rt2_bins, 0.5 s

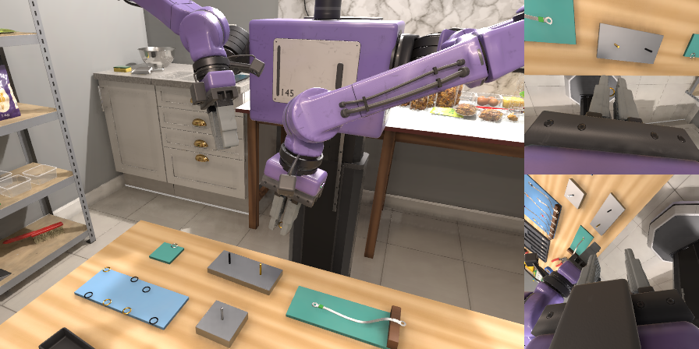R 382 -84 223, 26 33 -91, -57 -70 -42, 40. L 422 50 100, 2 -21 -98, -4 -98 21, 13. Base. Camera 912 244 453, -81 -39 -43, -43 90 0

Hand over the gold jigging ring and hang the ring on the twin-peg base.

0 128 128 128 128 128 128 146 127 125 109 154 63 101 228 128 128 128
